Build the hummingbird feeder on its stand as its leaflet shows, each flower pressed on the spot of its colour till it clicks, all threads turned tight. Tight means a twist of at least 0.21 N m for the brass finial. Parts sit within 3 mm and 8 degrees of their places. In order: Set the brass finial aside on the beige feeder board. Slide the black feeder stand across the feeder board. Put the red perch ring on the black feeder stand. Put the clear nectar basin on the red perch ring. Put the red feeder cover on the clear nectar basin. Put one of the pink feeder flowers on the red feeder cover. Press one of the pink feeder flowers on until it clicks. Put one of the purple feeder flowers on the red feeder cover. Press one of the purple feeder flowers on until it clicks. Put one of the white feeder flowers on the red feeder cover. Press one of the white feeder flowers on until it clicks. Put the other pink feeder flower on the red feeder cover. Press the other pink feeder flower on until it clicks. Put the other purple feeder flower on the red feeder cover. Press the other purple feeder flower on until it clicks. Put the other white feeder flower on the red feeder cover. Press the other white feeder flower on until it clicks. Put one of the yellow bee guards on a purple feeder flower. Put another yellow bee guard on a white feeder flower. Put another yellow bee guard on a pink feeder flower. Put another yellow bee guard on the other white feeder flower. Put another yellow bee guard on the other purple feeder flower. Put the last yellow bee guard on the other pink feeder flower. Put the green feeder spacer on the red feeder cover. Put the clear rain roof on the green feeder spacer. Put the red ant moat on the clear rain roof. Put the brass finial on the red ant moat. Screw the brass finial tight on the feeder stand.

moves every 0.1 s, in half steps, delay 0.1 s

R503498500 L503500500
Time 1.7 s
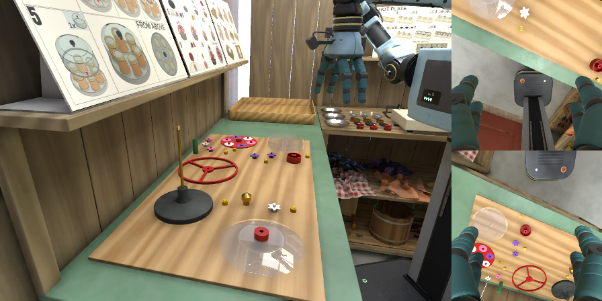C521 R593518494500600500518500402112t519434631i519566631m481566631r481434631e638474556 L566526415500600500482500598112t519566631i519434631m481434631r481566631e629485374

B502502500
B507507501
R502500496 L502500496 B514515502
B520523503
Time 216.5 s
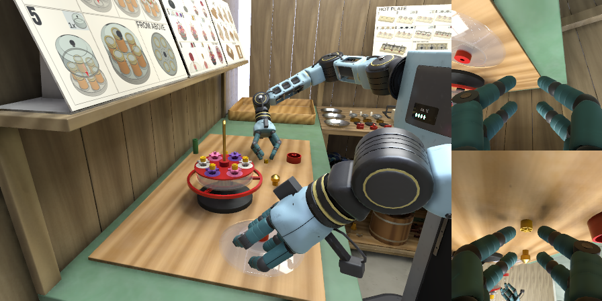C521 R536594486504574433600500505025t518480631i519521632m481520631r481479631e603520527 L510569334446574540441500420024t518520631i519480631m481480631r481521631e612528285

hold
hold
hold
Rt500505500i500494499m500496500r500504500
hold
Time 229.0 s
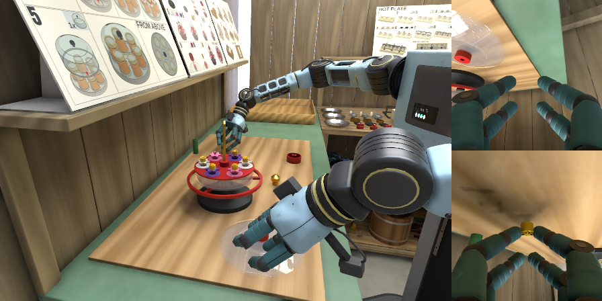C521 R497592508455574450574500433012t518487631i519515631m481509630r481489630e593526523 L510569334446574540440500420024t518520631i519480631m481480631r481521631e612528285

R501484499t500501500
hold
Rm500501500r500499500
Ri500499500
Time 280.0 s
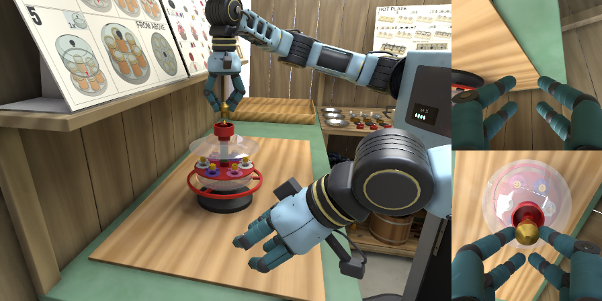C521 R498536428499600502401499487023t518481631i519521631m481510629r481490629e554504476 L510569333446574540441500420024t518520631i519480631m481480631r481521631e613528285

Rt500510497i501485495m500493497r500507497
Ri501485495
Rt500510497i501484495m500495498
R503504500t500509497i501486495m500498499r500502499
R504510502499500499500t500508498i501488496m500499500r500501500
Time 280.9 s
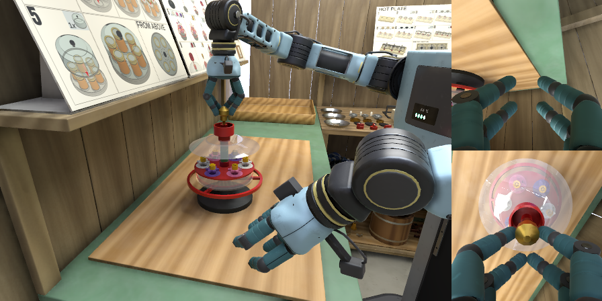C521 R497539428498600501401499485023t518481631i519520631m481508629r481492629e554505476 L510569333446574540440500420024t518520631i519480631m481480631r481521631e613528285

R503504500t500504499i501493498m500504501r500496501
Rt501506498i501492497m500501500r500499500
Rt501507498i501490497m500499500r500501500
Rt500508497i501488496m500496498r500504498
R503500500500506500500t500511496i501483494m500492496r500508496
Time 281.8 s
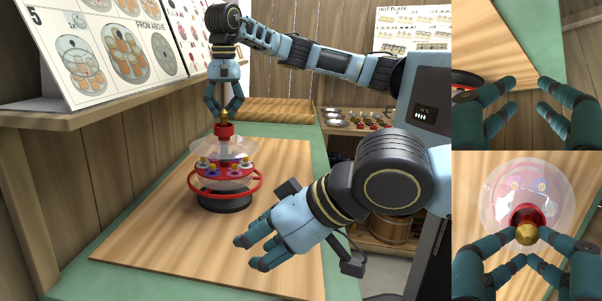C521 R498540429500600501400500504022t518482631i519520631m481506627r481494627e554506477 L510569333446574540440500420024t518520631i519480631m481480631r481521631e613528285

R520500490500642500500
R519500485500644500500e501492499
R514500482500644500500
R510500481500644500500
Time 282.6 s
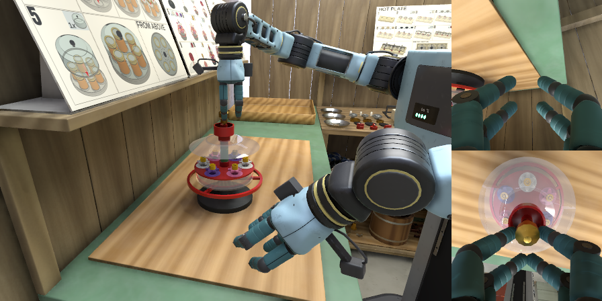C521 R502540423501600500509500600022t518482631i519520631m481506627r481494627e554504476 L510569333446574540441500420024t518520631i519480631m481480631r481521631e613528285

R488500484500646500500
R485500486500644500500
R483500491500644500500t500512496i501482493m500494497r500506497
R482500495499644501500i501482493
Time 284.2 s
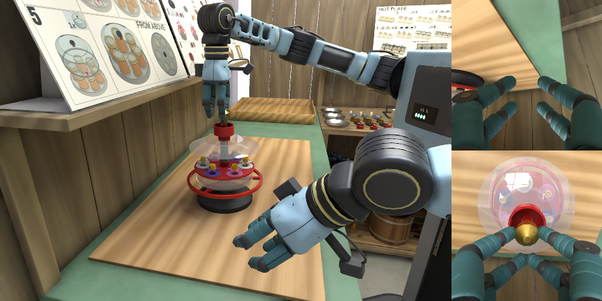C521 R493541425499600500476500403022t518481631i519520631m481507628r481493628e554501471 L510569333446574540440500420024t518520631i519480631m481480631r481521631e613528285

Rt501506498i501490497m500501500r500499500
Rt501505498i501492497m500503501r500497501
R503500500t500505499i501493498m500504502r500496502
Ri501491498m500501501r500498501
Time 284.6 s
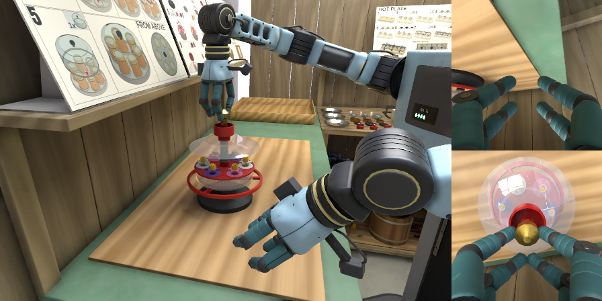C521 R494541426499600500457500410023t518481631i519520631m481509628r481492628e554501472 L510569333446574540440500420024t518520631i519480631m481480631r481521631e613528285

Rt500509498i501486496m500496499r500504499
Rt500509497m500494498r500506498
Rt500505499i500493498m500498499r500502499
Rt500499500i500501500m500503501r500497501
Rt500497500i500503500m500505501r500495501
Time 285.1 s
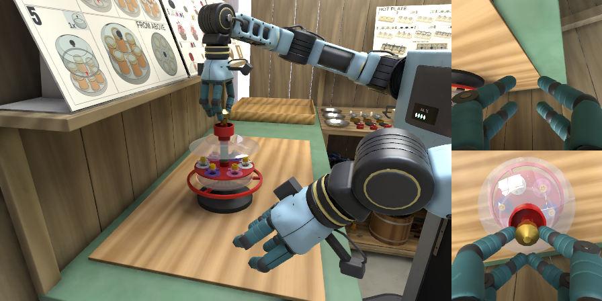C521 R494540426499600500457500410023t518481632i519520631m481507628r481493628e554501472 L510569333446574540440500420024t518520631i519480631m481480631r481521631e613528285

Rt500495500i500504500m500507501r500493501
Rt500492499i500509499m500514501r500486501
Rt500494499i500506499m500514501r500486501
Rt500497500i500502500m500511501r500489501
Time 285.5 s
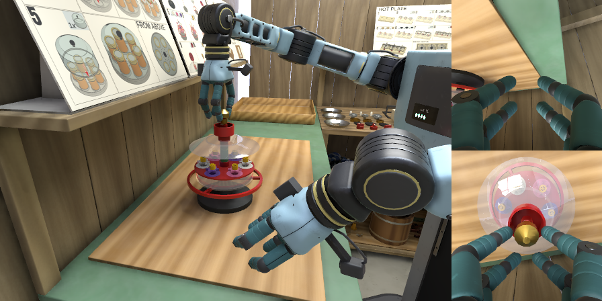C521 R494541426499600500457500410036t518474631i519527631m481517630r481483630e554501472 L510569333446574540440500420024t518520631i519480631m481480631r481521631e613528285

hold
R501500499500478500500t500501500m500503501r500497501
R500500492500438500500
R499500484500400500500
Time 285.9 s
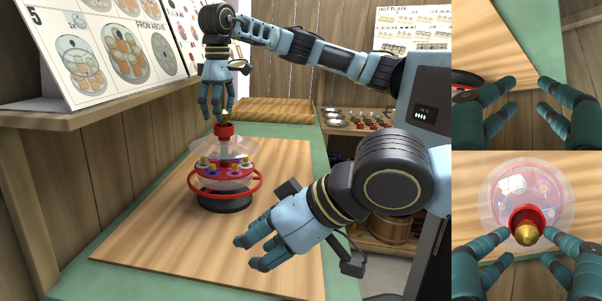C521 R494541426499600500463500407038t518473631i519527631m481525631r481475631e554501472 L510569333446574540440500420024t518520631i519480631m481480631r481521631e613528285

R501498480500374500500m500501500r500499500
R505498479500364500500
R510498481500360500500
R514498482500360500500
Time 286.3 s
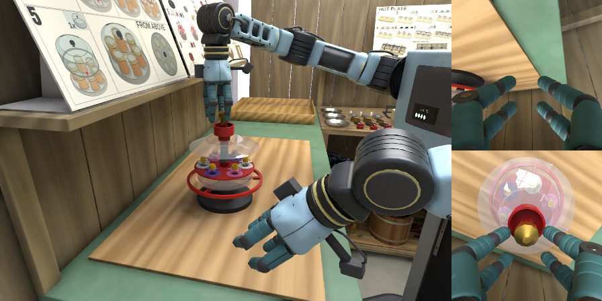C521 R494541422500600500531500405037t518473631i519527631m481526631r481474631e553502469 L510569333446574540441500420024t518520631i519480631m481480631r481521631e613528285

R518500484500360500500
R521500487500360500500e501500501
R523498493500360500500
R524498497500360500500
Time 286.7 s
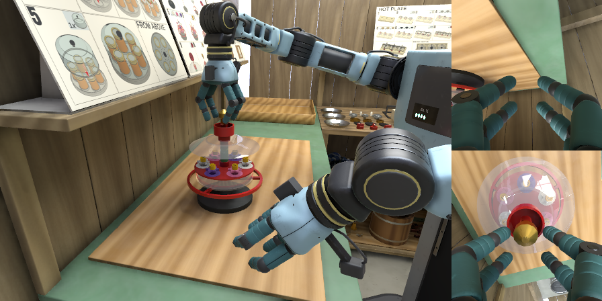C521 R496541420500600500590500457037t518473631i519527631m481527631r481473631e553503469 L510569333446574540440500420024t518520631i519480631m481480631r481521631e613528285

R525498501500358500500
R524500505500358500500
R522500510500360500500
R521498514500360500500
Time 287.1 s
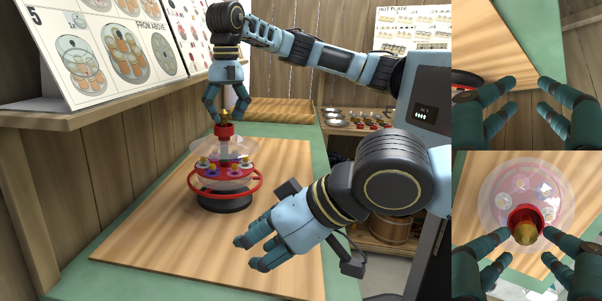C521 R500541420500600500593500537037t518473631i519527631m481527631r481473631e553503472 L510569333446574540440500420024t518520631i519480631m481480631r481521631e613528285

R519498518500360500500
R515498519500358500500
R512498522500358500500
R507500523500360500500
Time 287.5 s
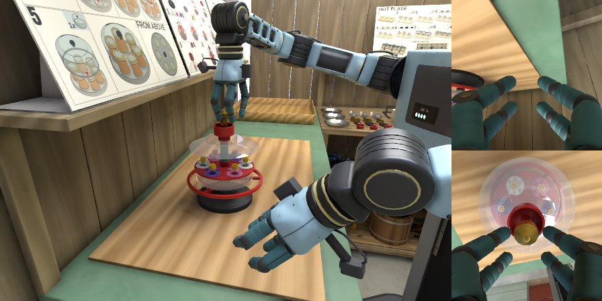C521 R502540422500600500538500593037t518473631i519527631m481527631r481473631e554504476 L510569333446574540440500420024t518520631i519480631m481480631r481521631e613528285

R503500524500360500500
R497498524500360500500
R492498521500360500500e501500501
R489498518500360500500
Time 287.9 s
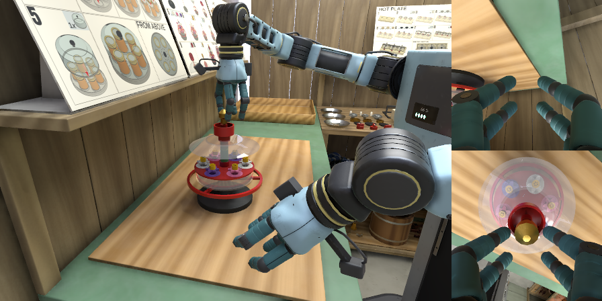C521 R502540426500600500459500591037t518473631i519527631m481527631r481473631e554506478 L510569333446574540440500420024t518520631i519480631m481480631r481521631e613528285

R485498516500358500500
R484500512500358500500
R481500509500358500500
R481500503500362500500
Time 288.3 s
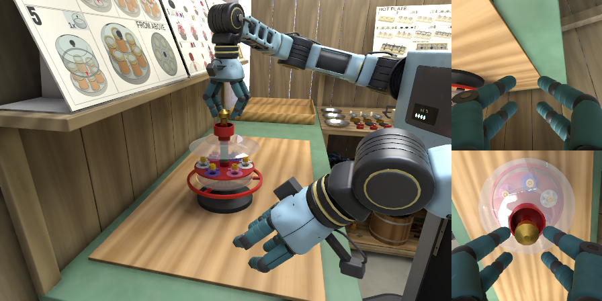C521 R499540428500600500405500533037t518473631i519527631m481527631r481473631e554506478 L510569333446574540440500420024t518520631i519480631m481480631r481521631e613528285

R482498500501370501500
R487498498501396501500
R493498498501436501500
R497498500500470500500t501505500i500495500m500495500r500505500
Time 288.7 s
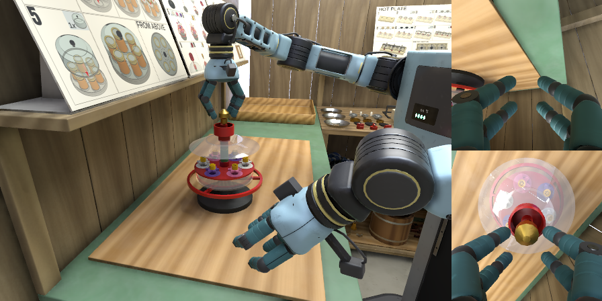C521 R496540428500600500407500464037t518473631i519527631m481527631r481473631e553506475 L510569333446574540441500420024t518520631i519480631m481480631r481521631e613528285

R501500501
Rt500505500i500495500m500495500r500505500
Rt500505500i500495500m500495500r500505500
Rt500505500i500495500m500495500r500505500
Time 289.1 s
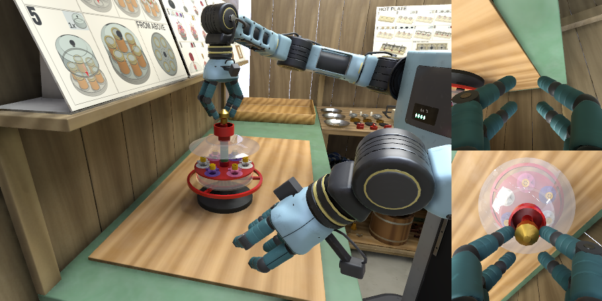C521 R496540428500600500410500457028t519478631i519523631m481522631r481478631e553506475 L510569333446574540440500420024t518520631i519480631m481480631r481521631e613528285

Rt500502499i500496499m500497499r500503499
Rt500507497i500488496m500489496r500511496
Rt500512495i500479492m500482493r500518493
R507498502500524500500t500514495i500477491m500482492r500518492
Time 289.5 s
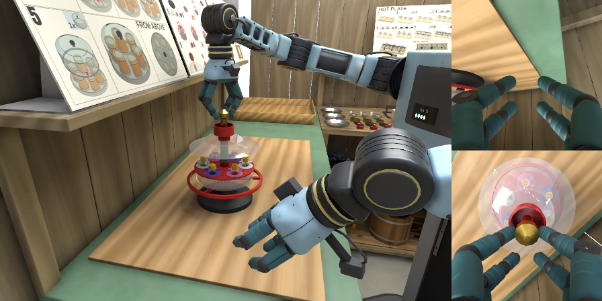C521 R496541428500600500410500457023t519481631i519520631m481514629r481486629e553506475 L510569333446574540440500420024t518520631i519480631m481480631r481521631e613528285

R514498504500564500500t500515494i500477490m500487494r500514494
R520498504500602500500t500516494i500477490r500509496
R523498501500626500500
R524498497500638500500t500515495e505494512
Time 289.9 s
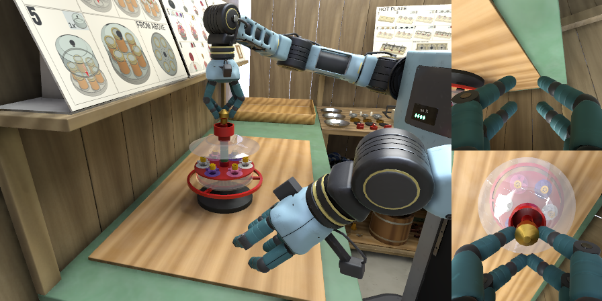C521 R498541429500600501400500493022t519481630i519519631m481506626r481494626e553507476 L510569333446574540440500420024t518520631i519480631m481480631r481521631e613528285

R523498493500642500500
R522498488499642501500
R519498485499642501500
R516498482500642500500
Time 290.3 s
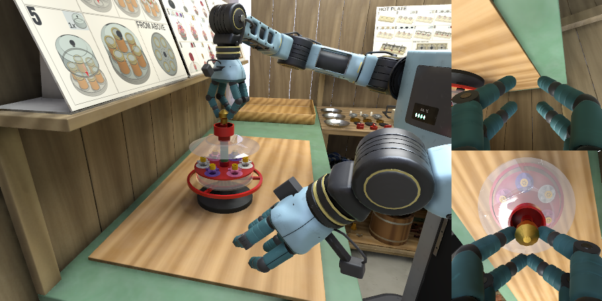C521 R501541427500600500426500567022t518482630i519519631m481506626r481494626e554506478 L510569333446574540440500420024t518520631i519480631m481480631r481521631e613528285

R512498481500644500500
R508498479500644500500
R503498479499644501500
R498498480499642501500
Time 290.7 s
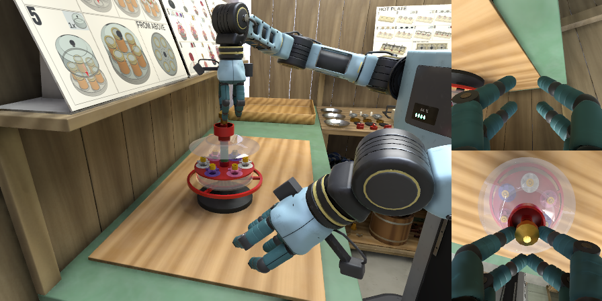C521 R502541424500600500499500600022t518482630i519519631m481506626r481494626e554505477 L510569333446574540440500420024t518520631i519480631m481480631r481521631e613528285

R494498481500642500500e497488473
R490498482500642500500
R487498485500642500500
R485498489499642501500
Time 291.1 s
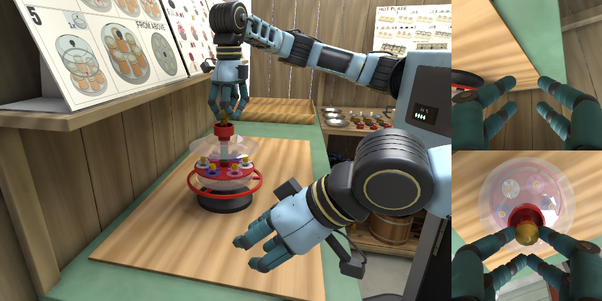C521 R501541420501600500573499569022t518482630i519520631m481506626r481494626e554504474 L510569333446574540441500420024t518520631i519480631m481480631r481521631e613528285

R483498493500642500500
R482498498500644500500
R481498503501644501500
R483498508501642501500
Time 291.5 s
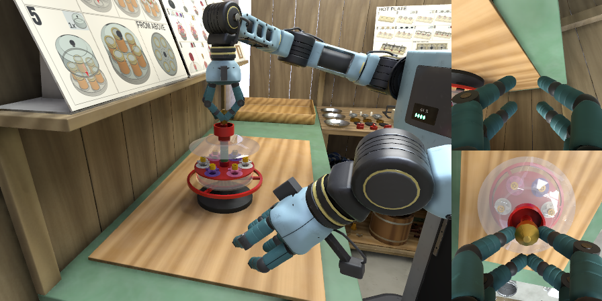C521 R498541419501600499600499504022t518481630i519519631m481506626r481494626e553503470 L510569333446574540441500420024t518520631i519480631m481480631r481521631e613528285

R484498512501642501500
R486498515500642500500
R489498518500642500500
R493498519500642500500
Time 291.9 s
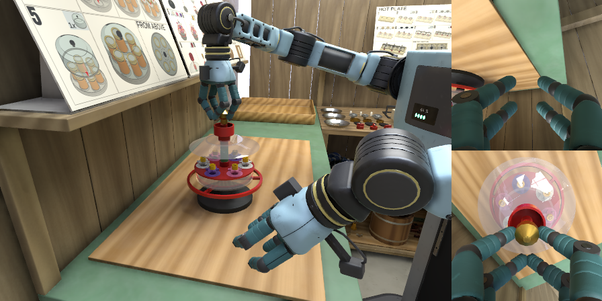C521 R494541421500600500571500430022t518481631i519519631m481506626r481494626e553502468 L510569333446574540440500420024t518520631i519480631m481480631r481521631e613528285

R497498521500642500500
R502498523500640500500
R506498522501634501500e505492514
R508498517501606501500e505490512
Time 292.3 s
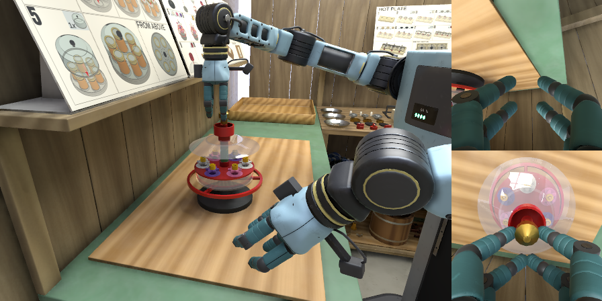C521 R493541425500600500488500401022t518481631i519519631m481506626r481494626e553502469 L510569333446574540440500420024t518520631i519480631m481480631r481521631e613528285

R507498510500566500500
hold
hold
hold
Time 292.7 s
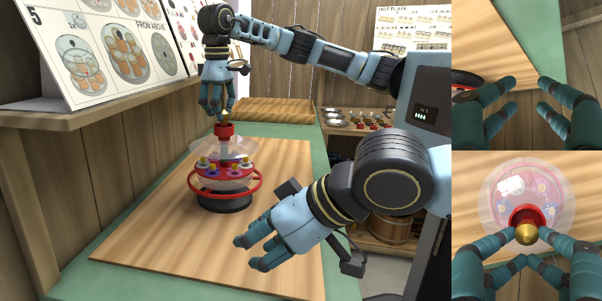C521 R494541426500600500452500412022t518481631i519519631m481506626r481494626e554501472 L510569333446574540440500420024t518520631i519480631m481480631r481521631e613528285

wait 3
Rt500508498i500488496m500496498r500504498
Rt500499500i500499500m500499500r500499500
Rt500498500i500502500m500502500r500498500
Rt500496500i500504500m500504500r500496500
Rt500493500i500508500m500512502r500488502
Rt500493500i500506500m500514503r500486503
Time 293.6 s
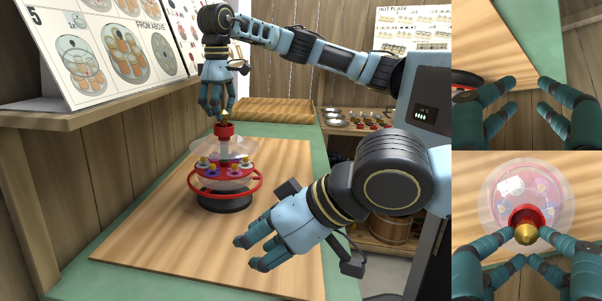C521 R494541426500600500452500412029t518477631i519522631m481509627r481491627e554501471 L510569333446574540440500420024t518520631i519480631m481480631r481521631e613528285

Rt500497500i500503500m500514504r500486504
Rm500510503
R501500499500478500500r500494502
R499498493500438500500
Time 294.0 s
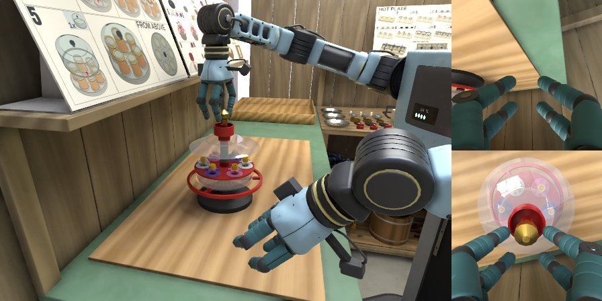C521 R494541426500600500452500412038t518473631i519527631m481524631r481477631e554501471 L510569333446574540440500420024t518520631i519480631m481480631r481521631e613528285

R499498484500398500500m500502500
R501498480500372500500
R504500480499362501500r500499500
R508498479499360501500
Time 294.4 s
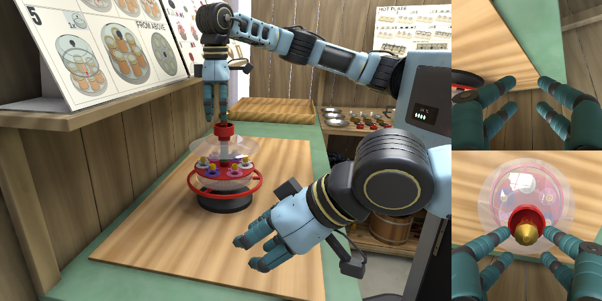C521 R493541424500600500507500400038t518473631i519527631m481526631r481474631e553501469 L510569333446574540441500420024t518520631i519480631m481480631r481521631e613528285

R512498481499358501500
R518500484501358501500
R521500487501358501500
R522500491500358500500
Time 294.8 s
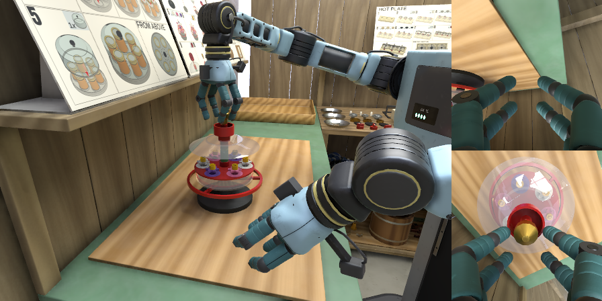C521 R495541420500600500570500429038t518473631i519527631m481526631r481474631e553502468 L510569333446574540440500420024t518520631i519480631m481480631r481521631e613528285

R523498496500358500500
R524498500500358500500
R525498504500358500500
R525498510500358500500
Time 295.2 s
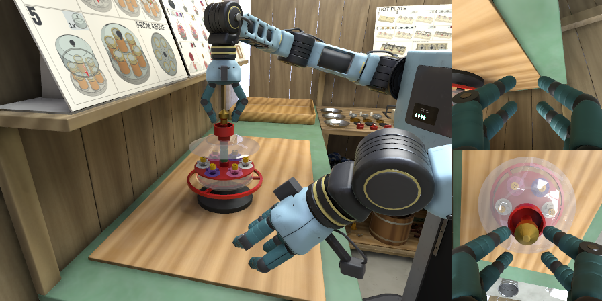C521 R498541419500600500599500513038t518473631i519527631m481526631r481474631e553503470 L510569333446574540440500420024t518520631i519480631m481480631r481521631e613528285

R522498512500358500500
R519500518500358500500
R515500519500358500500e503502519
R512500522501358499500
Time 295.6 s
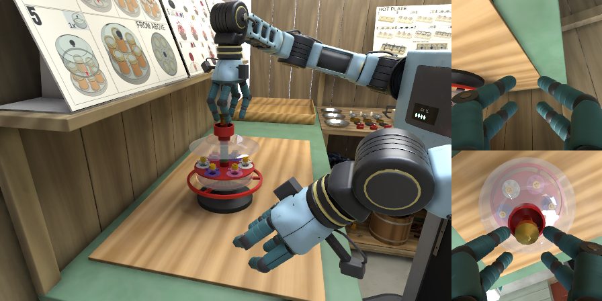C521 R502541421500600500558500581038t518473631i519527631m481526631r481474631e553504474 L510569333446574540440500420024t518520631i519480631m481480631r481521631e613528285

R507498523501358499500
R503498524500358500500
R497498524500358500500
R493498522500358500500
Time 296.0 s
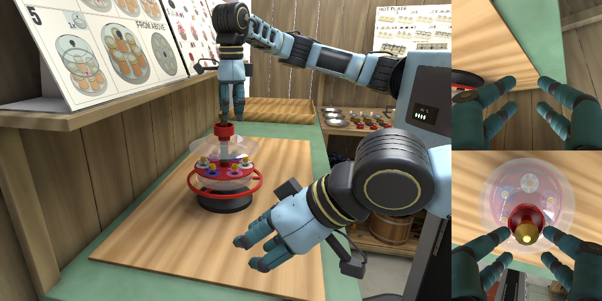C521 R502541425500600500480500598038t518473631i519527631m481526631r481474631e554505478 L510569333446574540440500420024t518520631i519480631m481480631r481521631e613528285

R490498519500358500500
R486500518500358500500
R484500512500358500500
R481498509500358500500
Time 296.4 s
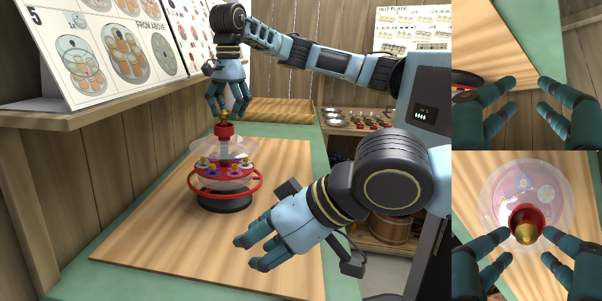C521 R500540428500600500415500552038t518473631i519527631m481526631r481474631e554506479 L510569333446574540440500420024t518520631i519480631m481480631r481521631e613528285

R480498505500362500500
R482498500500368500500
R487500498501394501500
R493500498501434501500
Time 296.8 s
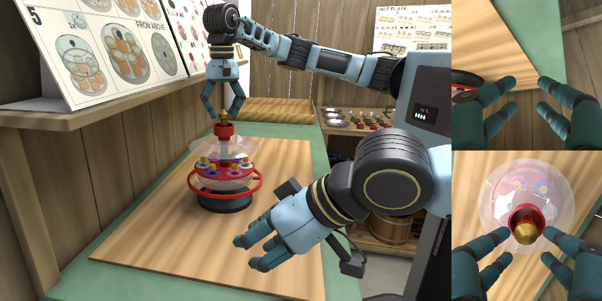C521 R497540428500600500403500477038t518473631i519527631m481526631r481474631e553507476 L510569333446574540441500420024t518520631i519480631m481480631r481521631e613528285

Rt500510500i500495500m500496500r500506500
hold
Rt500505500i500495500m500496500
Rt500499500i500495500m500496500r500506500
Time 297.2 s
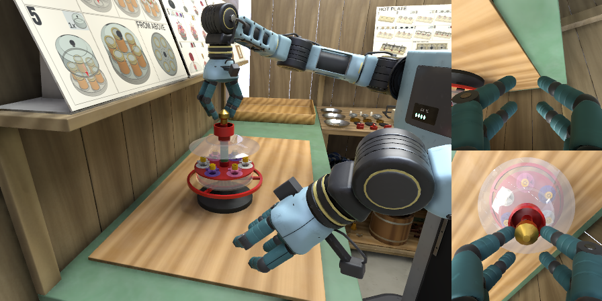C521 R496540428500600500409500458027t518480631i519523631m481523631r481478631e553507475 L510569333446574540440500420024t518520631i519480631m481480631r481521631e613528285

R501498501i500495500m500496500r500504500
Ri500499500m500496501
Rt500504499i500496499m500497500r500504499
Rt500510497i500488496m500490497r500512496
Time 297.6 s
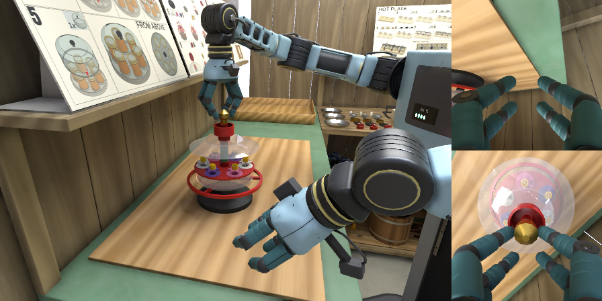C521 R496540428500600500409500458026t518478631i519520631m481520631r481482631e553507475 L510569333446574540440500420024t518520631i519480631m481480631r481521631e613528285

Rt500515494i500479491m500482492r500519491
Rt500515494i500477490m500482491r500519491
R507498502500524500500t500516495i500476490m500487494
R514498504500564500500t500516495r500509496e504494507
